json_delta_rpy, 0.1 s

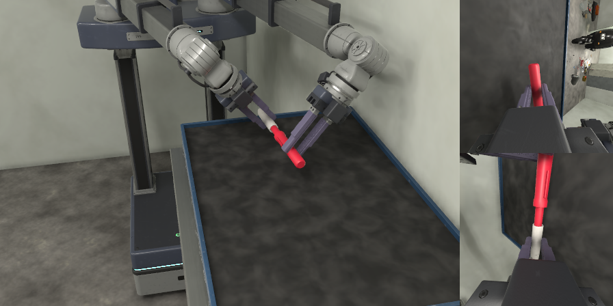R 756 181 1033, -20 61 -76, 8 -76 -64, 19. L 896 205 1031, 8 -63 -77, 7 -77 64, 21. Camera 1750 -51 1566, -85 12 -52, 16 99 -3

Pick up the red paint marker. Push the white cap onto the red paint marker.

{"right": {"position": {"x": 2.3, "y": 0.6, "z": 0.2}, "grip": 0.00}, "left": {"grip": 0.00}}
